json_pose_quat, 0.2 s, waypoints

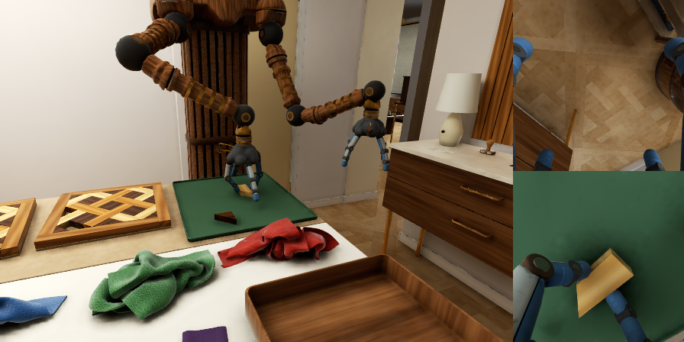R 566 -119 32, 0 0 -100, 9 100 0, 34, tips 0 -27 178, 140 0 162, 0 27 178, -140 0 163. L 680 393 117, 0 0 -100, 0 -100 0, 195, tips 0 110 179, 110 0 179, 0 -110 179, -110 0 179. Base. Camera 1557 -540 466, -85 41 -32, 43 90 1
{"right": {"position": [0.566, -0.119, 0.032], "rotation": [0.001, -0.044, -0.999, 0.000], "gripper": 0.034, "thumb": [0.000, -0.027, 0.178], "index": [0.140, 0.000, 0.162], "middle": [0.000, 0.027, 0.178], "ring": [-0.140, 0.000, 0.163]}, "left": {"position": [0.680, 0.393, 0.117], "rotation": [0.000, -1.000, 0.000, 0.001], "gripper": 0.195, "thumb": [0.000, 0.110, 0.179], "index": [0.110, 0.000, 0.179], "middle": [0.000, -0.110, 0.179], "ring": [-0.110, 0.000, 0.179]}, "base": [0.000, 0.000, 0.000]}

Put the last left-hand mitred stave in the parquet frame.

{"right": {"position": [0.566, -0.119, 0.045], "gripper": 0.019, "thumb": [0.000, -0.016, 0.172], "index": [0.132, 0.000, 0.168], "middle": [0.000, 0.010, 0.171], "ring": [-0.132, 0.000, 0.169]}, "left": {"position": [0.680, 0.392, 0.117]}}
